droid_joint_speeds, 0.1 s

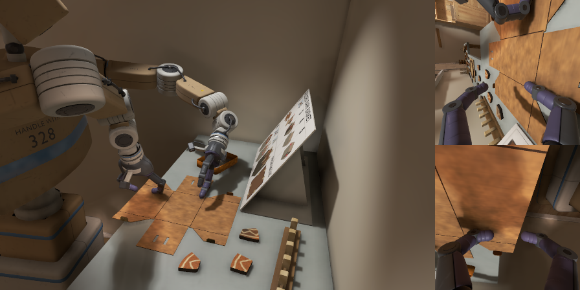R joints 116 -1 -115 111 -42 1 27, 322 31 1, 7 34 -94, -99 9 -5, 43, tips 0 -30 130, 0 30 131. L joints 93 15 -107 55 -30 54 62, 491 9 43, -18 -82 -54, 0 55 -83, 63, tips 0 38 142, 0 -42 144. Torso joints 372. Base. Camera 576 -675 495, -6 91 -41, 99 9 6

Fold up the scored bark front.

[-0.02, 0.03, -0.02, -0.11, 0.01, 0.08, -0.11, 0.65, 0.000, 0.000, 0.000, 0.000, 0.000, 0.000, 0.00, 0.00, 0.00, -0.01, 0.00, 0.01, 0.00, 0.46, 0.000, 0.010, 0.000, 0.000, 0.000, 0.000, 0.000, 0.000, 0.000, 0.00]
